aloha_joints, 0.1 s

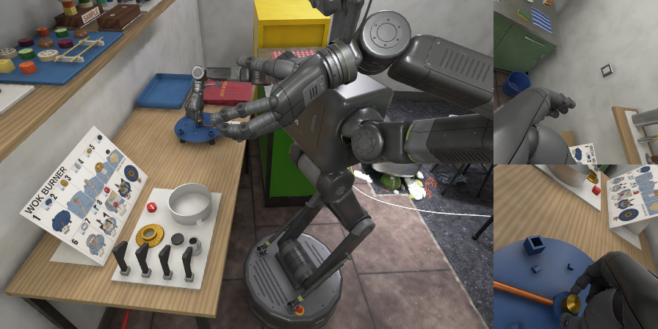R joints -27 58 38 69 98 -83 -87, 236 -617 81, -1 0 -100, 68 73 0, 14, tips 15 26 124, 16 68 126, 6 43 72, -10 40 65, -21 39 58. L joints 17 125 31 124 -80 50 -28, 379 215 684, 68 -72 -16, -63 -68 37, 96, tips 15 12 123, 21 -106 124, 4 -106 125, -13 -107 122, -28 -104 102. Torso joints 381. Base. Camera 527 593 901, -30 -67 -68, -91 42 -1
[0.294, 2.174, 0.546, 2.170, -1.393, 0.868, -0.497, 1.00, 0.015, 0.012, 0.123, 0.021, -0.106, 0.124, 0.004, -0.106, 0.125, -0.013, -0.107, 0.122, -0.028, -0.104, 0.102, -0.470, 1.010, 0.655, 1.210, 1.714, -1.456, -1.526, 0.14, 0.015, 0.026, 0.124, 0.016, 0.068, 0.126, 0.006, 0.043, 0.072, -0.010, 0.040, 0.065, -0.021, 0.039, 0.058, 0.381, 0.000, 0.000, 0.000]

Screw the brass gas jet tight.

[0.299, 2.170, 0.546, 2.172, -1.392, 0.871, -0.498, 1.00, 0.015, 0.012, 0.123, 0.021, -0.106, 0.124, 0.004, -0.106, 0.125, -0.013, -0.107, 0.122, -0.028, -0.104, 0.102, -0.412, 1.055, 0.581, 1.141, 1.739, -1.533, -1.665, 0.15, 0.015, 0.026, 0.124, 0.016, 0.068, 0.126, 0.006, 0.043, 0.074, -0.010, 0.040, 0.066, -0.021, 0.039, 0.059, 0.381, 0.000, 0.000, 0.000]
